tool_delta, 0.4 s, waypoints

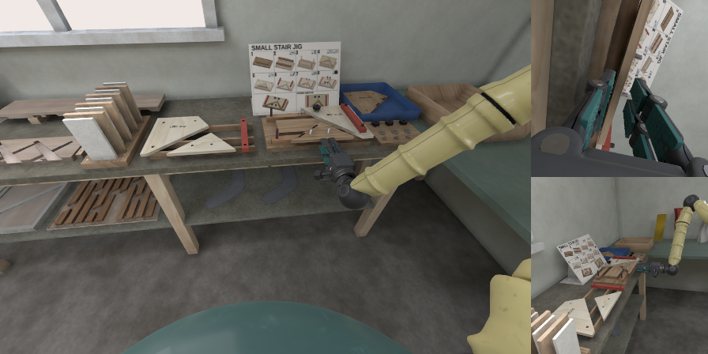R 224 458 619, -12 0 99, 0 -100 0, 23. Base. Head -2 45. Camera 494, 0 71 71, 100 0 0

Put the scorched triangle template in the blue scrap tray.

R499500536500500500497 B500500500
